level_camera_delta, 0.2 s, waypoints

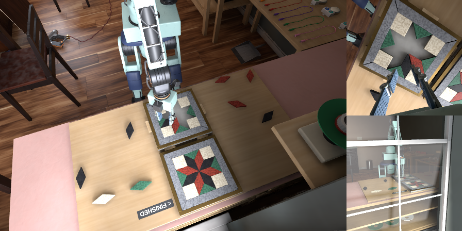R -68 801 463, 0 100 -1, 90 0 -43, 44. Base. Camera 870, -4 86 51, 100 4 0

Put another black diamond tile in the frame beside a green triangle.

R467495494500498500500 B500500500
